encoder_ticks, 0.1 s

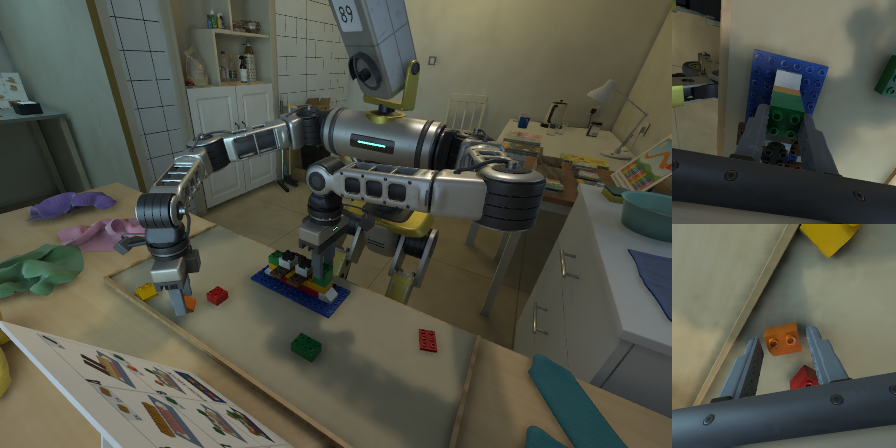R joints 78 31 -83 70 -100 87 -96, 546 -196 31, 0 0 -100, -71 -71 0, 45. L joints 95 21 -96 111 -88 84 -1, 356 26 91, 0 0 -100, 100 -1 0, 30. Torso joints 313. Base. Camera 802 303 493, -76 -43 -49, -51 86 5
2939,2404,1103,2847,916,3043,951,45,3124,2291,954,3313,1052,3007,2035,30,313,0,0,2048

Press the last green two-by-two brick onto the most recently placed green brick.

2936,2404,1102,2848,914,3039,952,45,3125,2290,954,3314,1052,3008,2035,0,313,0,0,2048
